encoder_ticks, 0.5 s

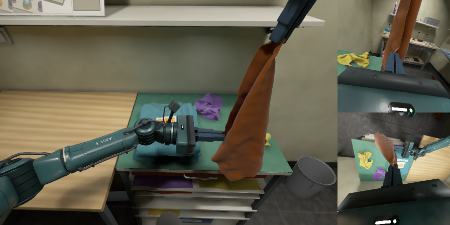R joints 120 44 -78 91 -61 110 -144, 418 -192 1313, 7 19 -98, -38 91 15, 2. L joints 52 22 -73 90 -40 30 -84, 428 -142 1045, -5 -100 -3, -100 5 0, 2. Torso joints 456. Base. Head 0 40. Camera 114 0 1393, 77 0 -64, 0 -100 0
3418,2554,1163,3088,1350,3298,411,2,2645,2294,1220,3077,1589,2389,1091,2,456,0,0,2048,2048,2503

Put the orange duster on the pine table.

3420,2550,1155,3110,1355,3276,391,0,2757,2401,1146,3171,1557,2376,1216,2,456,0,0,2048,2048,2502
